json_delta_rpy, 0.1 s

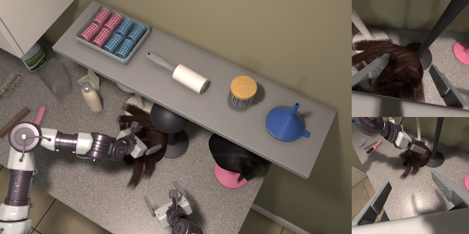R 474 -92 222, 41 67 -62, 85 -53 0, 104. L 658 84 126, 67 -19 -72, -27 -96 0, 104. Camera 242 -297 1473, 37 22 -90, 50 -87 -1

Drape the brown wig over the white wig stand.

{"left": {"position": {"x": -0.2, "y": -1.0, "z": -9.8}}}
